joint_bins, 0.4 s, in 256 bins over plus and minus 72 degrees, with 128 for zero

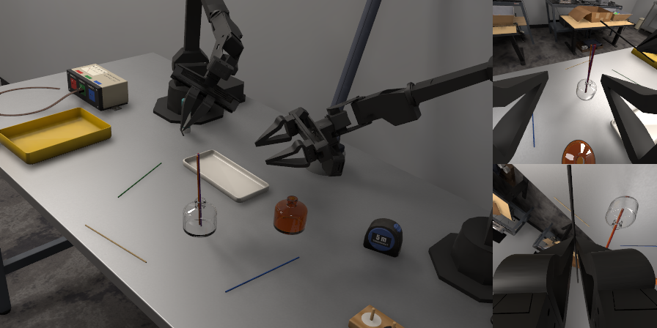R joints 63 11 94 -45 54 33, 384 -82 192, 70 13 -70, -59 66 -47, 2. L joints 68 -5 126 -95 37 -64, 338 113 200, 82 -43 -37, -45 -89 3, 66. Camera 1062 784 729, -62 -62 -49, -73 68 6

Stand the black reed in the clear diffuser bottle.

134 125 137 95 118 82 0 128 128 128 128 128 128 253
